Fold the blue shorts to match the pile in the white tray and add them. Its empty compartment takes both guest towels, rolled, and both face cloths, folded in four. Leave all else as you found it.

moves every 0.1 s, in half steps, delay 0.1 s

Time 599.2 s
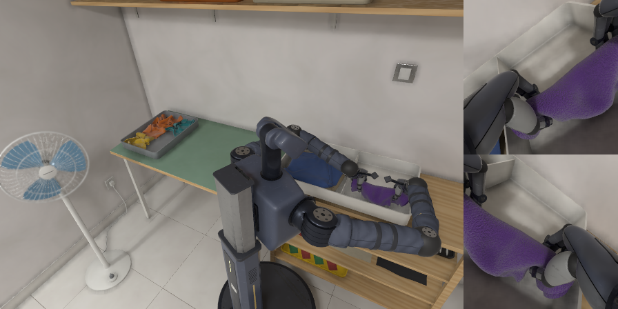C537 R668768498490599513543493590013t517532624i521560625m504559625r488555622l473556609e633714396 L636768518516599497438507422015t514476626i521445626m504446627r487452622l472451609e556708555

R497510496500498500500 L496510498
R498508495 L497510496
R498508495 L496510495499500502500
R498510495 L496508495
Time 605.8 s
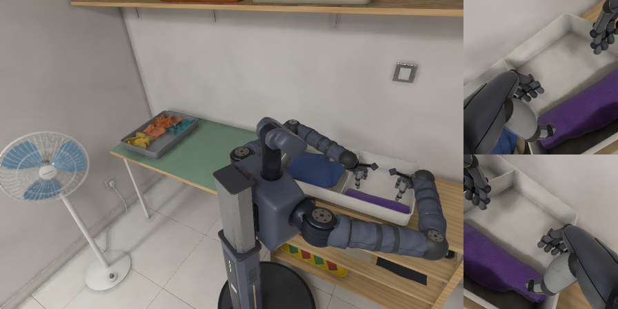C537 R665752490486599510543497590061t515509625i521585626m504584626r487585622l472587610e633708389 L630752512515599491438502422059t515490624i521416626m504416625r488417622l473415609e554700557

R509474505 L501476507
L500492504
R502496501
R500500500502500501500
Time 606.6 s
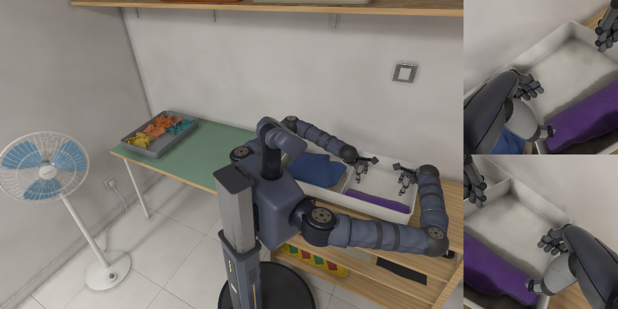C537 R667747491486598511543496590061t515509625i521585626m504584626r487585622l472587610e633705390 L631747514515598492438503421060t515491624i521416626m504416625r488415622l473413609e553696558

R467482476507510495500m500502500 L459480533505506494500
R459476470509512496500 L449476539504508493500
R456476468512514495500 L444476543504510493500
R457476469512514495500 L444478543505510494500
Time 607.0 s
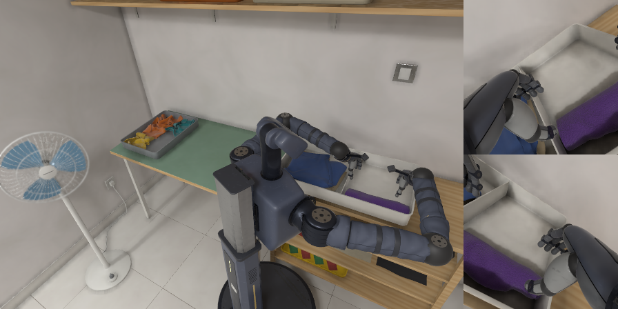C537 R661744486490598516549490587065t515507625i521586626m504587626r487587622l472589609e631704381 L623743520519598493435508424064t515493624i521414626m504414625r488413622l472411609e545695566

R457478469509514496500 L445478542505510494500
R457478469510514494500 L447478542505510494500
R456478468510514494500e475490451 L446476544505510494500e420488538
R456476468509514496500 L444476543505510494500
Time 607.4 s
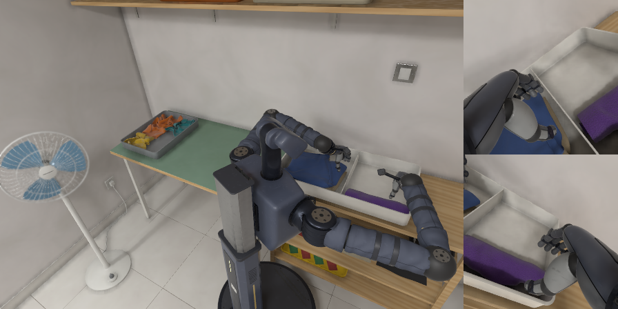C537 R652739480497597525557481580065t515507625i521586626m504587626r487587622l472589609e625704369 L611739530524597496430514430064t515493624i521414626m504414625r488413622l472411609e529694576

R456476468509512496500 L444478543505508494500
R457478469510512494500 L447478542505508494500
R457480469512514495500 L447478542505510494500
R459480470509514496500 L448478541505510494500
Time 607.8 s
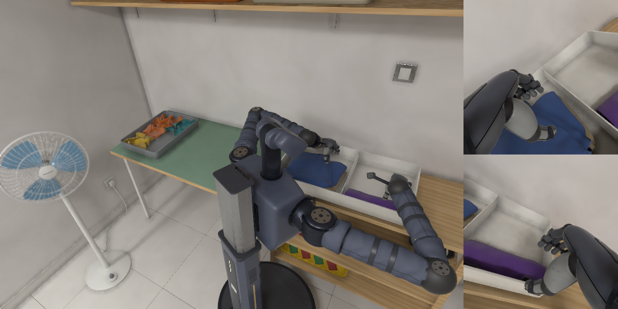C537 R641733473506594534565471571065t515507625i521586626m504587626r487587622l472589609e618703357 L598733540529596498426522437064t515493624i521414626m504414625r488413622l472411609e505694584

R467482476506510496500 L458482535503506495500
R477488484505506498500 L470488523502504496500e445500503
R490496493503504499500 L487496512e470496502
hold
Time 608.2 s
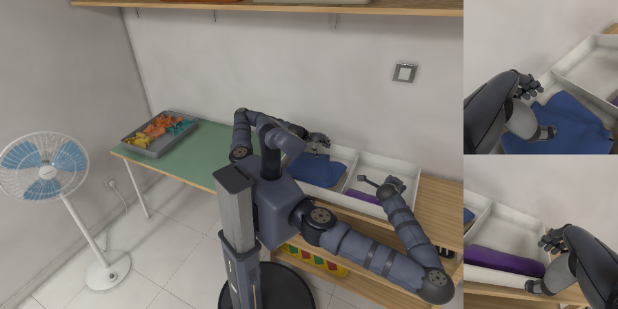C537 R635730469510592538568466564065t515507625i521586626m504587626r487587622l472589609e615702354 L590730547533595499424526440064t515493624i521414626m504414625r488413622l472411609e494694585

R500500500 L502500501500500500500
hold
E501500
E514497
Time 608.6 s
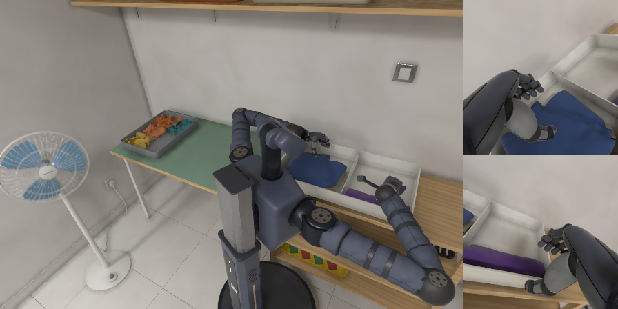C537 R635730468511592538569466564065t515507625i521586626m504587626r487587622l472589609e615702353 L590729547533594499424526441064t515493624i521414626m504414625r488413622l472411609e493694585

E537491
E568484
E599477
E626471
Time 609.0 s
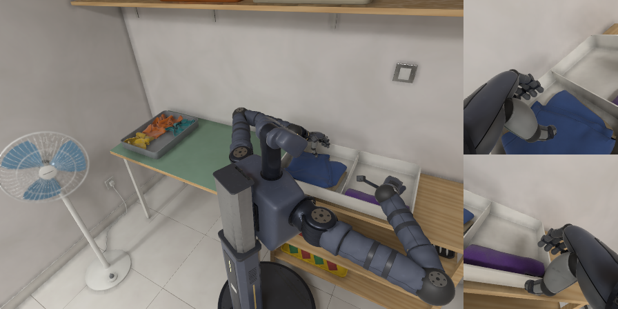C537 R635730468511592538569466564065t515507625i521586626m504587626r487587622l472589609e615702353 L590729547533594499424526441064t515493624i521414626m504414625r488413622l472411609e493694585

E646466
E657463
E659463
E652465
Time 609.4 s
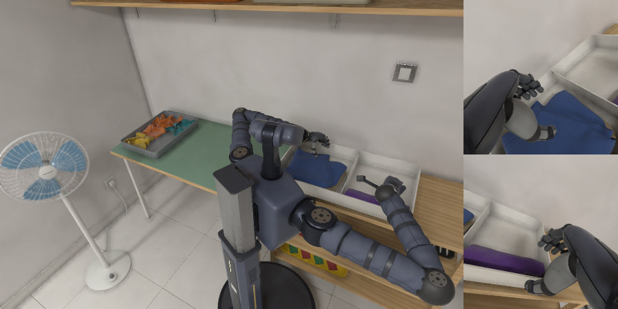C537 R635729468511592538569466564065t515507625i521586626m504587626r487587622l472589609e615702354 L590729547533594499424526441064t515493624i521414626m504414625r488413622l472411609e493694585

E636468
E612474
E582481
E549489
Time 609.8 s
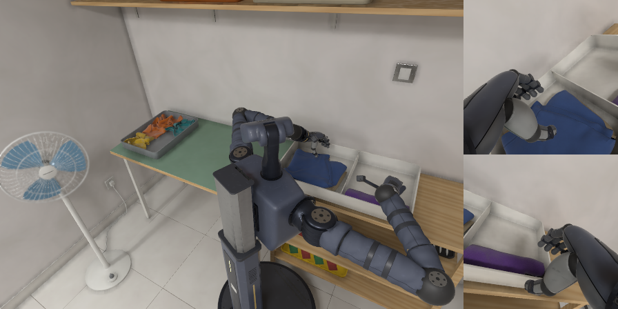C537 R635729468511592538569466564065t515507625i521586626m504587626r487587622l472589609e615702353 L590729547533594499424526441064t515493624i521414626m504414625r488413622l472411609e493694585

hold
hold
hold
hold
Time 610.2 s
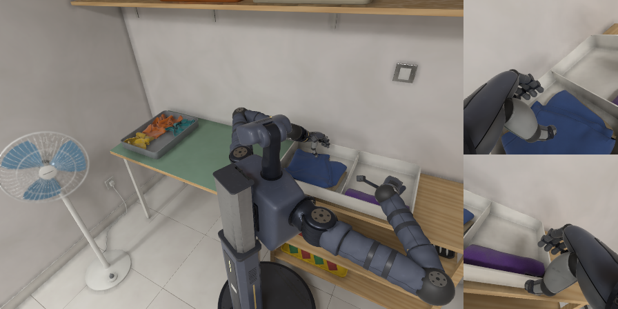C537 R635730468511592538569466564065t515507625i521586626m504587626r487587622l472589609e615702353 L590729547533594499424526441064t515493624i521414626m504414625r488413622l472411609e493694585

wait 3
B500500495
B500500487
R500500500 B499500476
R501500498 B498500466
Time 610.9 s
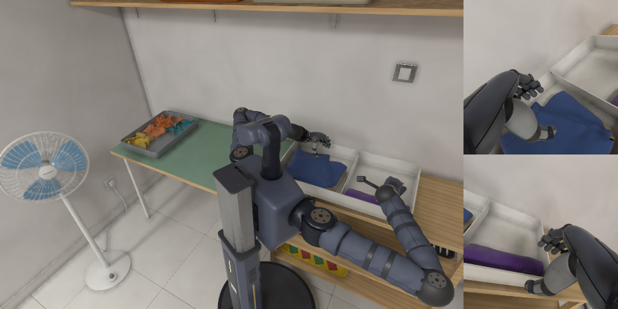C537 R635729465512592537570466562065t515507625i521586626m504587626r487587622l472589609e611702350 L593730545533594498422526443064t515493624i521414626m504414625r488413622l472411609e498694585

B498500457
L501500496 B499500449
R501500498 B498500442
B498500435
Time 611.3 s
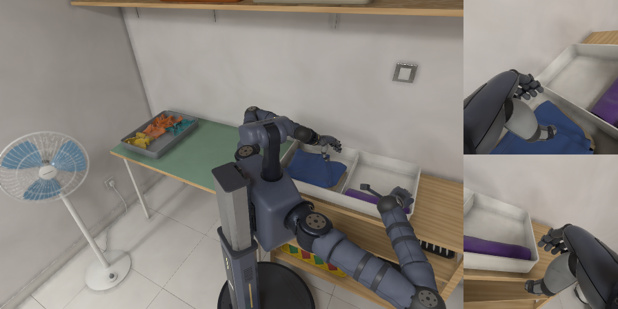C537 R636729447517592536578466552065t515507625i521586626m504587626r487587622l472589609e595702335 L605730532532594494415526454064t515493624i521414626m504414625r488413622l472411609e518694585

B498500429
L498498498 B497500425
R500500498 B497500422
B497500420
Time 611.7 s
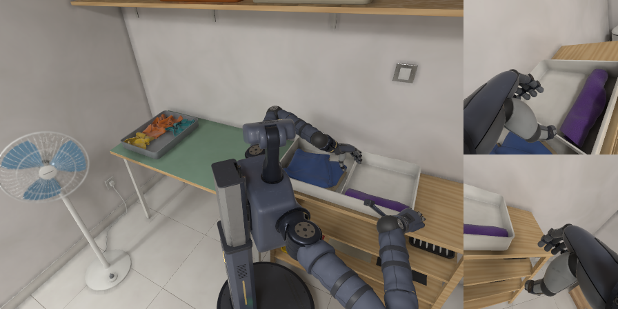C537 R633730419524592531588466534065t515507625i521586626m504587626r487587622l472589609e567702318 L620730508530595487407526473064t515493624i521414626m504414625r488413622l472411609e548694578

B497500419
B497500419
B497500420
B497500423
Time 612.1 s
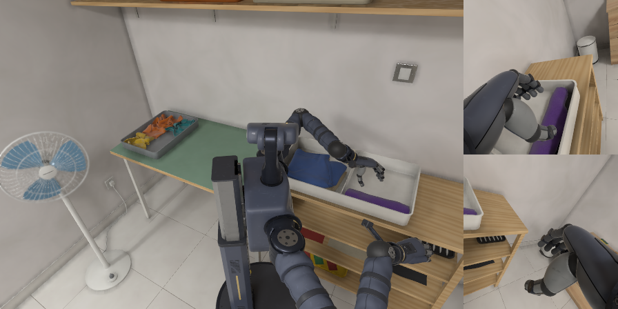C537 R623730392530592525593466515065t515507625i521586626m504587626r487587622l472589609e542702308 L630730482527594481404526493064t515493624i521414626m504414625r488413622l472411609e570694568

B497500428
B498500433
B498500439
R501500502 L501500502 B498500446
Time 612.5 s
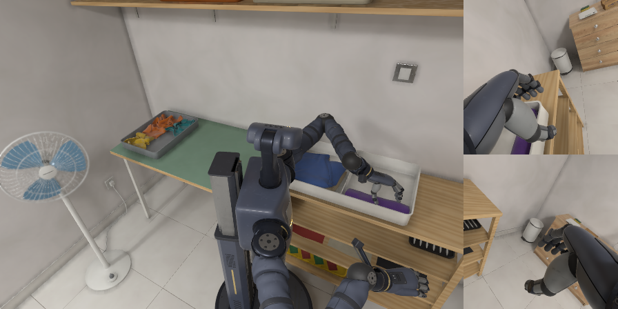C537 R607730368535592518594466494065t515507625i521586626m504587626r487587622l472589609e510702304 L634729454522594476405526515064t515493624i521414626m504414625r488413622l472411609e595694551

B498500454
B499500463
B499500472
R502500503 L501500502 B499500482
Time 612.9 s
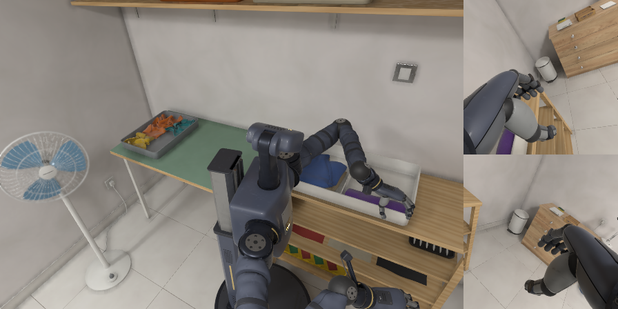C537 R595730354537592513592466480065t515507625i521586626m504587626r487587622l472589609e489702304 L633729436518594473408526528064t515493624i521414626m504414625r488413622l472411609e608694537

L500500504 B499500492
hold
B499500501
B498500501
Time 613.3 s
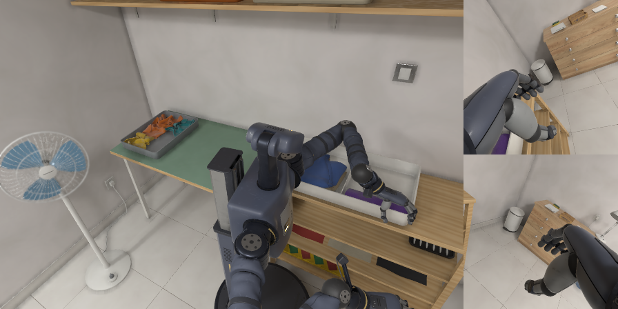C537 R591729351538592512591466477065t515507625i521586626m504587626r487587622l472589609e484702305 L633729432517594472409526531064t515493624i521414626m504414625r488413622l472411609e611694534

B496500501
B495500500
B495500500
B494500500
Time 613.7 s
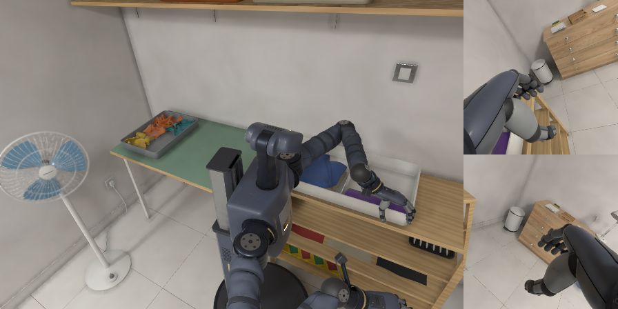C537 R590730352537592512591466478065t515507625i521586626m504587626r487587622l472589609e483702306 L631730433517594472409526531064t515493624i521414626m504414625r488413622l472411609e609694535

R502500499 B493500500
B492500500
B491500499
B490500499
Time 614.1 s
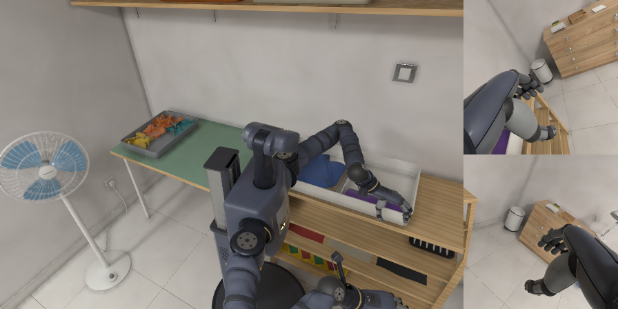C537 R588730353537592512591466478065t515507625i521586626m504587626r487587622l472589609e481702307 L629730434517594472409526531064t515493624i521414626m504414625r488413622l472411609e607694536

B490500500
B490500500
B490500500
B489500500
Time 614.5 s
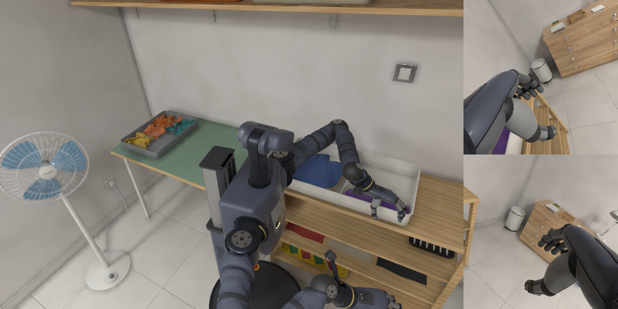C537 R584729355537592512591466478065t515507625i521586626m504587626r487587622l472589609e477702309 L625729436517594472409526531064t515493624i521414626m504414625r488413622l472411609e603694538

B489500500
B489500500
B490500500
B490500500
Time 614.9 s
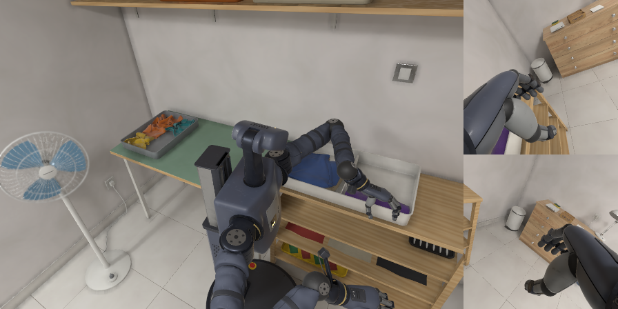C537 R579729357537592512591466478065t515507625i521586626m504587626r487587622l472589609e471702311 L620729438517594472409526531064t515493624i521414626m504414625r488413622l472411609e597694540

B490500500
B491500500
B492500500
B492500500
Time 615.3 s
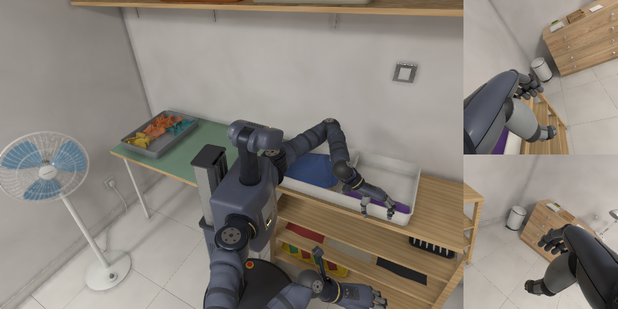C537 R575729359537592512591466477065t515507625i521586626m504587626r487587622l472589609e468702312 L617729439517594472409526531064t515493624i521414626m504414625r488413622l472411609e595694541

B493500500
B494500500
B495500500
B495500500
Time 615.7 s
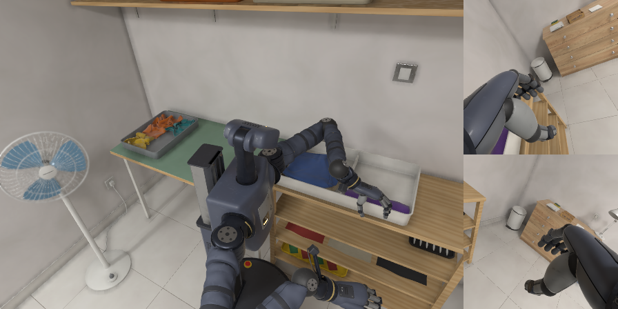C537 R572729360537592512591466477065t515507625i521586626m504587626r487587622l472589609e465702314 L614729440517594472409526531064t515493624i521414626m504414625r488413622l472411609e591694543

hold
B498500500
hold
hold
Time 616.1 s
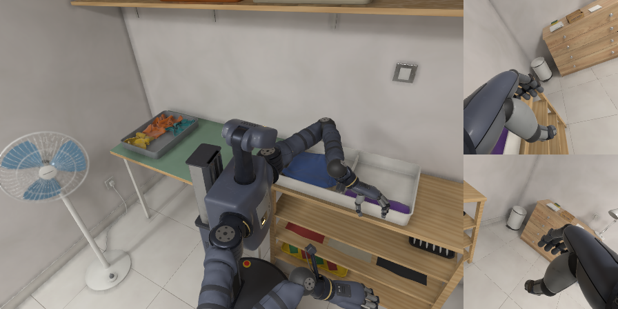C537 R571730360537592512591466477065t515507625i521586626m504587626r487587622l472589609e464702314 L612729441517594472409526531064t515493624i521414626m504414625r488413622l472411609e590694543

hold
hold
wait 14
E488505
E461516
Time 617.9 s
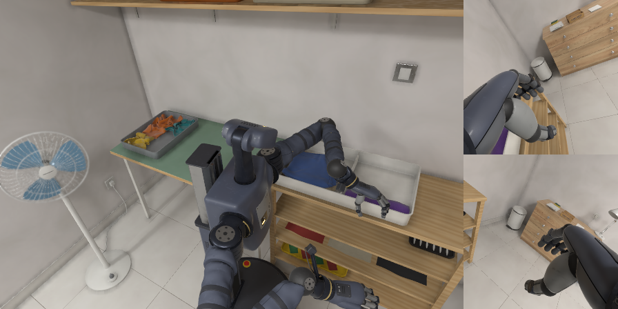C537 R571730360537592512591466477065t515507625i521586626m504587626r487587622l472589609e464702314 L612729441517594472409526531064t515493624i521414626m504414625r488413622l472411609e590694543

E427530
E399542
E386548
E393545
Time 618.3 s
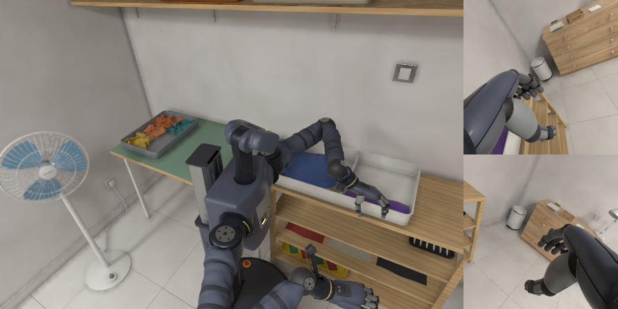C537 R571730360537592512591466477065t515507625i521586626m504587626r487587622l472589609e464702314 L612729441517594472409526531064t515493624i521414626m504414625r488413622l472411609e590694543

E418535
hold
hold
hold
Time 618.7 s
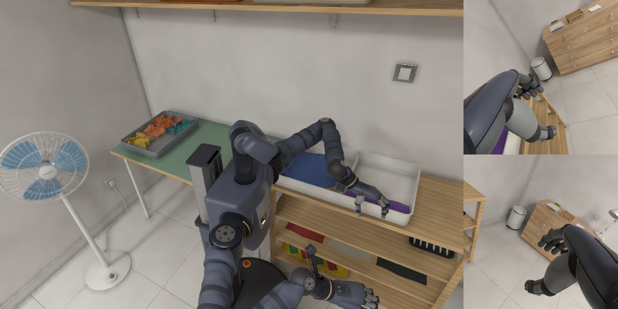C537 R571730360537592512591466477065t515507625i521586626m504587626r487587622l472589609e464702314 L612729441517594472409526531064t515493624i521414626m504414625r488413622l472411609e590694543

hold
hold
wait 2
B500500501
B500500504
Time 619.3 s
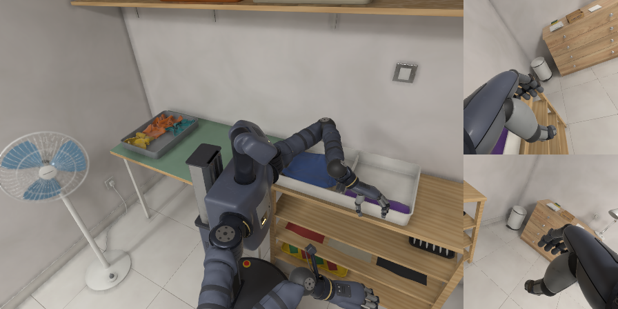C537 R571730360537592512591466477065t515507625i521586626m504587626r487587622l472589609e464702314 L612729441517594472409526531064t515493624i521414626m504414625r488413622l472411609e590694543

B500500507
B500500507
hold
hold
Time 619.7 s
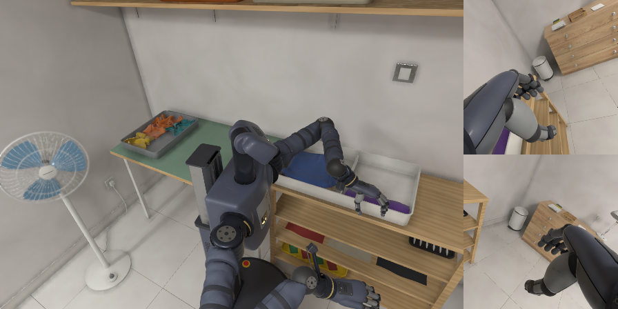C537 R573729362537592512592466479065t515507625i521586626m504587626r487587622l472589609e467702314 L613730443518594472408526530064t515493624i521414626m504414625r488413622l472411609e589694545

hold
hold
hold
hold
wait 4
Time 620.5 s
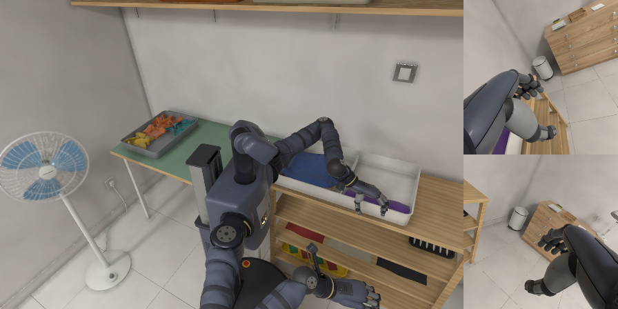C537 R573730362537592512592466479065t515507625i521586626m504587626r487587622l472589609e466702314 L613729443518594472408526530064t515493624i521414626m504414625r488413622l472411609e589694545

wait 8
B502500500
B511500500
B525500499
B539500499
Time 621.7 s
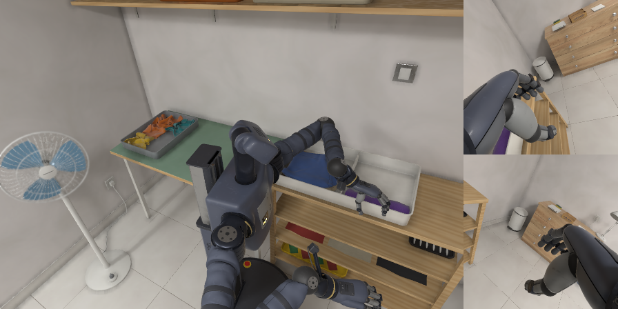C537 R576729360538592512591465479065t515507625i521586626m504587626r487587622l472589609e471702312 L616729441518594472408527530064t515493624i521414626m504414625r488413622l472411609e594694543

B548500499
B549500499
B541500499
B527500499
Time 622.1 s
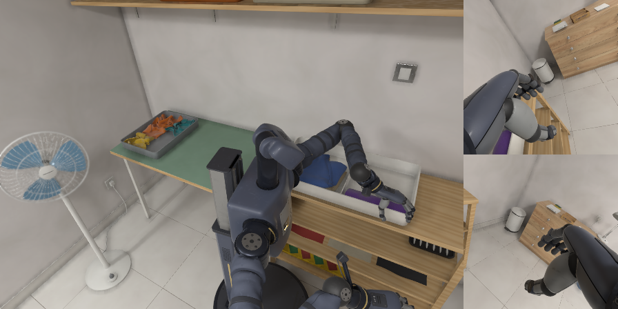C537 R596730351537592512592466478065t515507625i521587626m504587626r487587622l472589609e489702304 L636730432517595472408525530064t515493624i521414626m504414625r488413622l472411609e612694535

B512500501
B502500510
B499500524
B499500540
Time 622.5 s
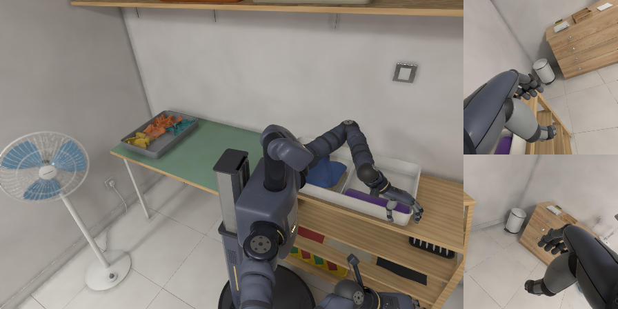C537 R599729352537592513592466480065t515507625i521587626m504587626r487587622l472589609e493702303 L638729434518595473408526529064t515493624i521414626m504414625r488413622l472411609e614694534

R506502502 L503502503 B500500553
B500500563
R501498503 L500500504 B500500569
R498498504 B500500571
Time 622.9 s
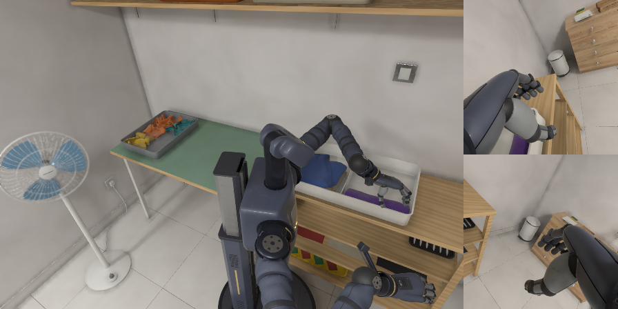C537 R614730369534592519594466496065t515507625i521587626m504587626r487587622l472589609e514702302 L638730456522595476404526513064t515493624i521414626m504414625r488413622l472411609e599694549

B500500569
B500500563
B500500553
R500500497 B500500540
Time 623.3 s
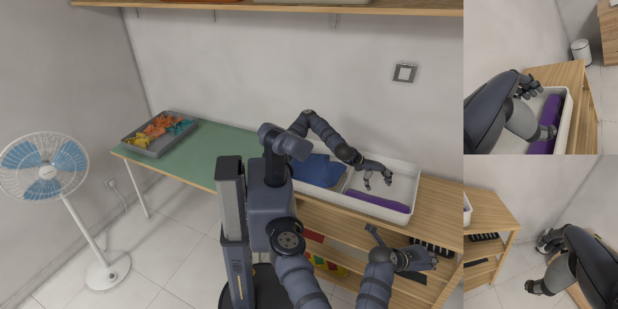C537 R627730394529592526593466516065t515507625i521587626m504587626r487587622l472589609e548702308 L632730484527594481404526492064t515493624i521414626m504414625r488413622l472411609e570694569

R498500496 L500498497 B500500525
B499500510
R499500496 L501500496 B492500499
B480500492
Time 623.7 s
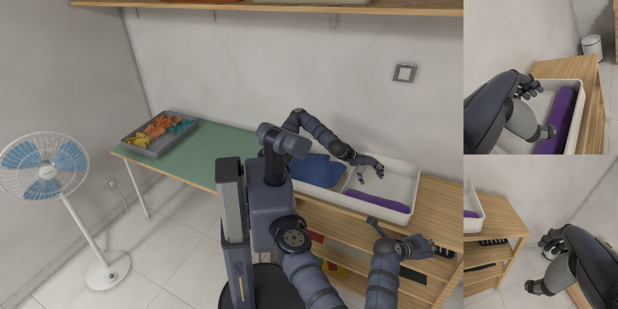C537 R629730399528592527592466520065t515507625i521587626m504587626r487587622l472589609e553702310 L630730489528595482404526488064t515493624i521414626m504414625r488413622l472411609e564694571

B467501487
L490494499 B456501484
B447501483
B441501481
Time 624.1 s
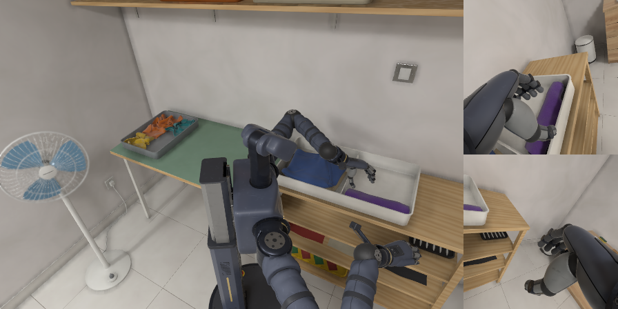C537 R612730393529592526593466517065t515507625i521587626m504587626r487587622l472589609e536702308 L616730484527595482404526491064t515493624i521414626m504414625r488413622l472411609e556694569

B438501479
B438501479
B441501480
B447501482
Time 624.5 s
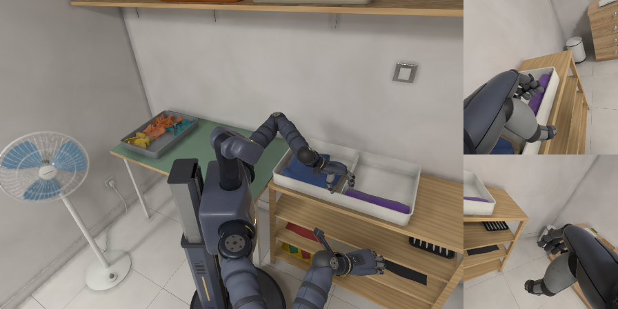C537 R581729387531592524593466511065t515507625i521587626m504587626r487587622l472589609e502702306 L592729477526594480403526497064t515493624i521414626m504414625r488413622l472411609e538694565

B456501485
B467501489
B480500494
B492500499
